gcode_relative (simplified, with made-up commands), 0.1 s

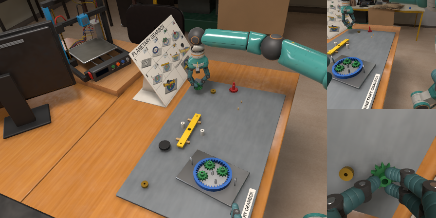R 607 -539 812, 0 0 -100, 99 14 0, 5, tips 0 -10 145, 12 12 146, -12 11 146. L 374 170 958, -4 -96 -26, -100 5 -5, 126, tips 0 75 145, 12 -74 147, -12 -74 147. Base. Camera 474 504 1575, 22 -73 -65, -97 -20 -12

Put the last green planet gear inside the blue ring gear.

T1 G91 G1 X-4.4 Y19.6 Z6.9 A0.0 B0.0 C0.0 S0.0
